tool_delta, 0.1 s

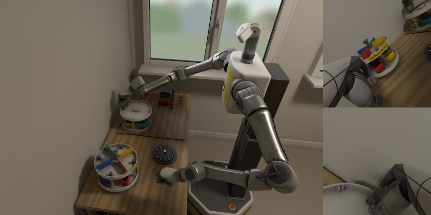R -266 966 1322, -6 100 -1, -99 -6 11, 15, tips 15 29 134, 16 73 136, 6 47 80, -11 44 71. L 33 980 670, -19 98 8, 90 21 -38, 12, tips 16 -31 122, 18 -72 124, 7 -47 80, -11 -43 71. Base. Camera 1129, 1 59 80, 100 -2 0

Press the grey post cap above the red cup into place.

R501497497501500500499t500501500i499499499m500500500r500500500 L501503499500500500499t500501500i500500500m500499500r500500500
